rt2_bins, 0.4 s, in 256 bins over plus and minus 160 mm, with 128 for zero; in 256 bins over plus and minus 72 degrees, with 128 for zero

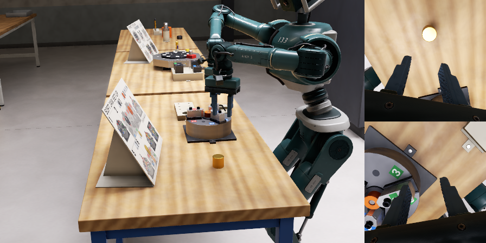R 353 -134 142, 0 1 -100, -61 -80 0, 44. L 401 307 197, 1 1 -100, 87 -50 0, 42. Base. Camera 671 1837 692, -8 -94 -32, -100 9 -2

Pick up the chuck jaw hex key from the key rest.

0 98 53 109 128 129 78 153 128 128 128 128 128 128 158 128 128 128
